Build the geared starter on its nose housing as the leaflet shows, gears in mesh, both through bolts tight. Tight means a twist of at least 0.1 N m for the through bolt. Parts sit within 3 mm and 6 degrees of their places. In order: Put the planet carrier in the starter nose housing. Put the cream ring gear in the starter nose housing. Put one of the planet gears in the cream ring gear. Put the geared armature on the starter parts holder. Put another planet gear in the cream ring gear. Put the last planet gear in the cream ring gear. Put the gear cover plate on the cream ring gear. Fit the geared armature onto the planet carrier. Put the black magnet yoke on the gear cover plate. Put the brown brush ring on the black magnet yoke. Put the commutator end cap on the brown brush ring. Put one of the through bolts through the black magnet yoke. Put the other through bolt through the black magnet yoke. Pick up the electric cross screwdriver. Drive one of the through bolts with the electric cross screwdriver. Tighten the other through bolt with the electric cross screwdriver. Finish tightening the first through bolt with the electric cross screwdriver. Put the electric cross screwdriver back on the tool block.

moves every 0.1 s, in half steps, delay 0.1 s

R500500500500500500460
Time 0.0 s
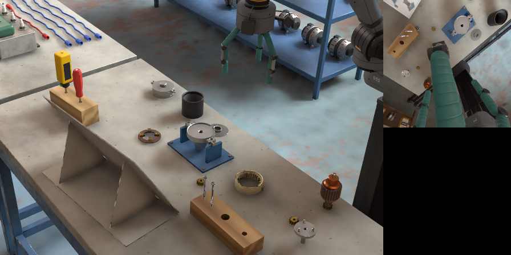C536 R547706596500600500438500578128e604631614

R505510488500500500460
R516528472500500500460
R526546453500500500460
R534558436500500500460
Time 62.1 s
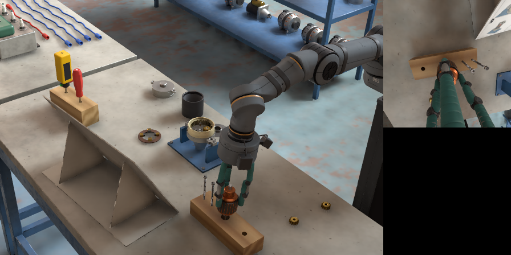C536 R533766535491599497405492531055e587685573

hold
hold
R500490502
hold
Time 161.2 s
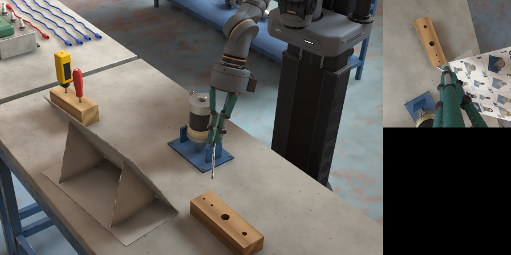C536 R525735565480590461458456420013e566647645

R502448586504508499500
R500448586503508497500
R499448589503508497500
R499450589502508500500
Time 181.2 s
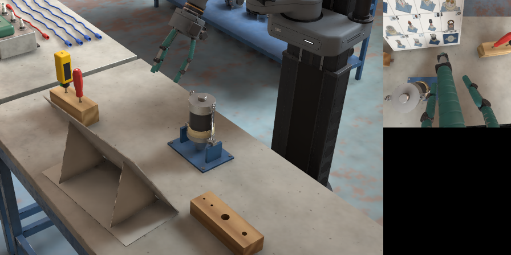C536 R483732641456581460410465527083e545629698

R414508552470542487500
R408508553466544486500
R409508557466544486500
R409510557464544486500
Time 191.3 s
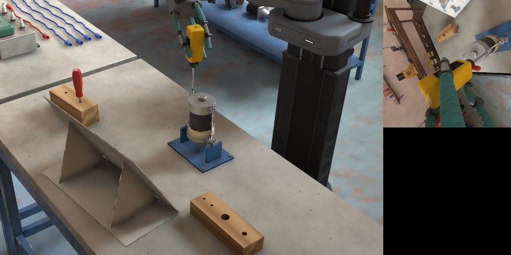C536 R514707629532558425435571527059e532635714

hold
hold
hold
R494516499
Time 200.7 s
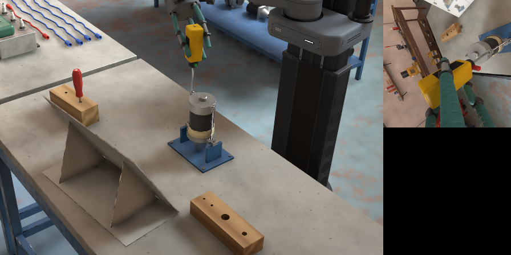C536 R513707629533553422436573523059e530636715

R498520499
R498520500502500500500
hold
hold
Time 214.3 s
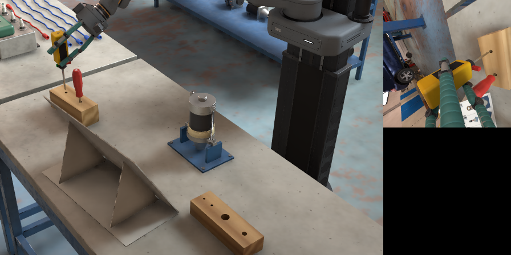C536 R394739677430553451510574566059e498676725

hold
hold
R500508498
R502520500
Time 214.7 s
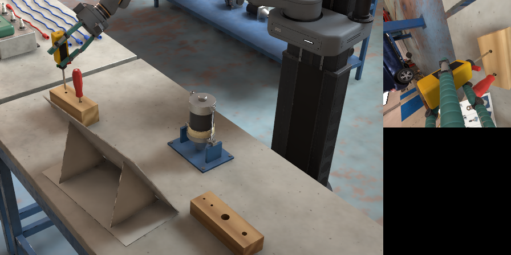C536 R394739677430552451510574566059e498676725

R500532500
R500536500
R502542500
R500542502
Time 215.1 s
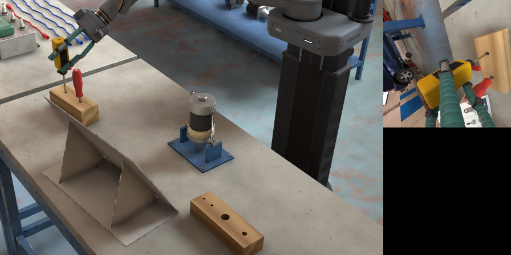C536 R394747677430553451510574566059e497683725

R500540500
R500538500
R502530500
R502520500
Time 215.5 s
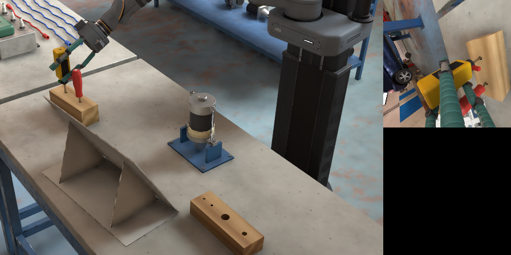C536 R394756677430553451510574566059e497691725

R500508502
hold
R500502500
hold
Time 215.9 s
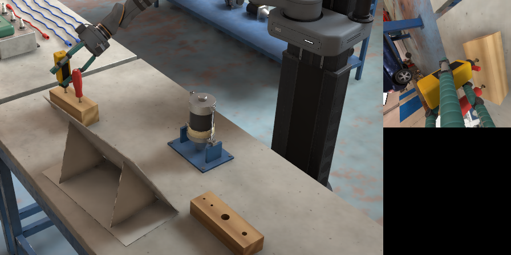C536 R394757677430552451510574566059e497692725

R500504500500500500517
hold
hold
hold
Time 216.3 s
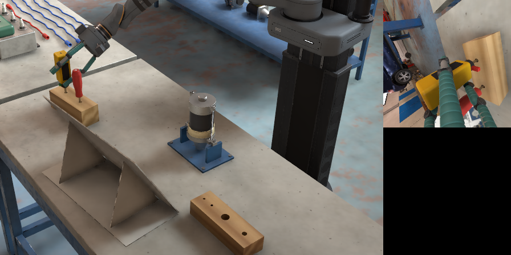C536 R394758677430553451510574566075e497692725

hold
hold
R502498501
R513490509
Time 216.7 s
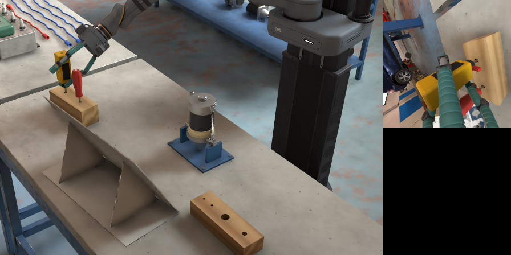C536 R394758677430552451510574566077e497692726

R525482517
R537472526
R544466530
R547464532
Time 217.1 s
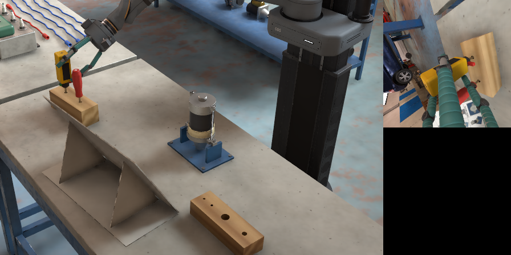C536 R401752682430552452510574566077e503686733

R544468530
R536474522
R524482515
R512492507
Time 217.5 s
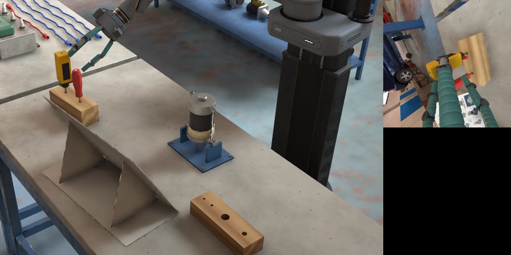C536 R409746688430552452510574566077e510679739

hold
hold
R500500500
R502496501
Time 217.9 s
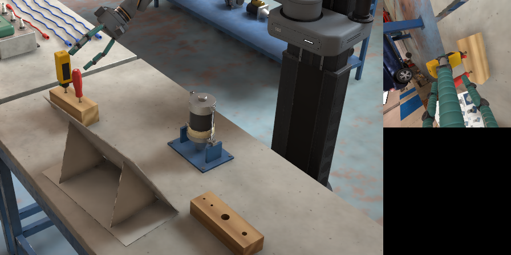C536 R410746688430552451510574566077e510678739

R512480507
R520462514
R529444520
R534438523
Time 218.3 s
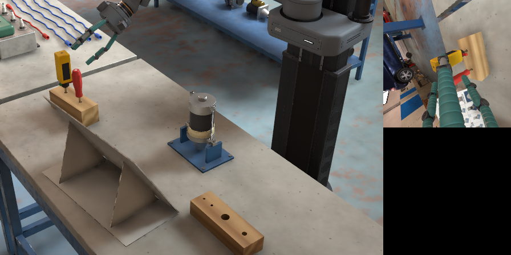C536 R413740690430552451510574566077e513674741

R529444520
R522460515
R512482505
R502496501
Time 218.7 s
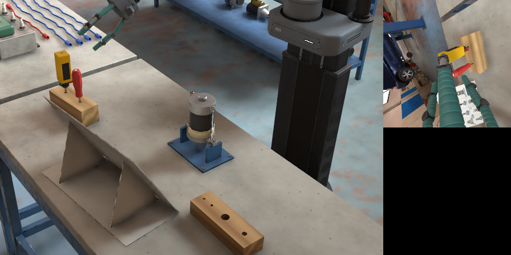C536 R419729694430552451510574566077e520663745

hold
hold
hold
hold
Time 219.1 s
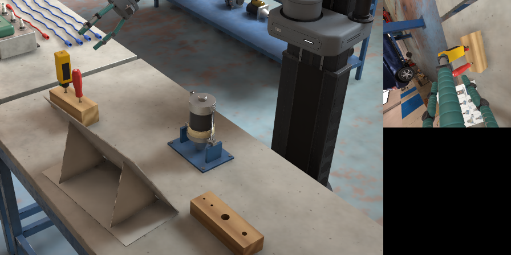C536 R418730694430552451510574566077e520662745

hold
hold
hold
hold
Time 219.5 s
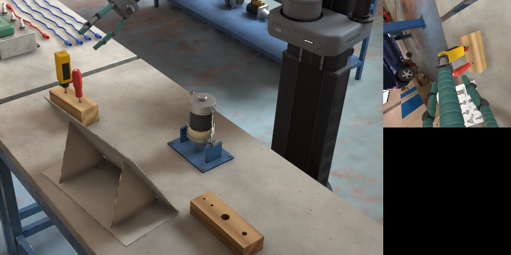C536 R418730694430552451510574566077e520662745

hold
hold
hold
hold
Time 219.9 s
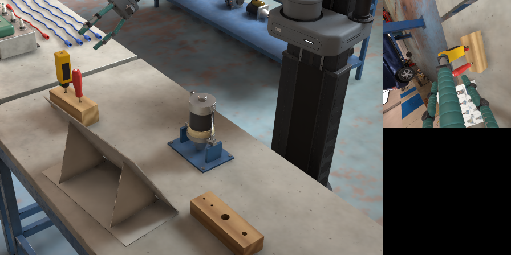C536 R418730694430552451510574566077e520662745

done
